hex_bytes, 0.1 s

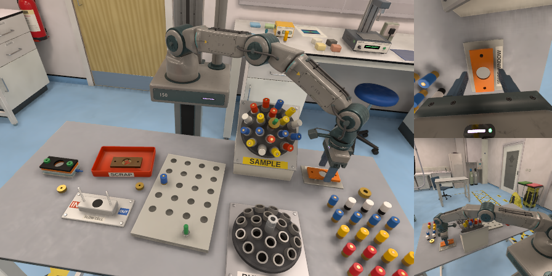R 440 612 591, 0 100 0, 15 0 99, 65. Camera 653, 3 63 77, 100 -5 0

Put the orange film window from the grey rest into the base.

7FD7FF819800800800691
